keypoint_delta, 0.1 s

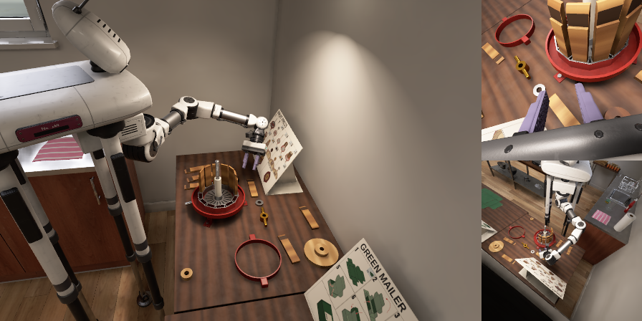R 55 810 1124, -25 66 -71, -93 3 36, 41. Base. Camera 1730, 1 57 82, 100 -2 0

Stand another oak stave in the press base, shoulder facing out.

R484540525568490501550488460 B500500500
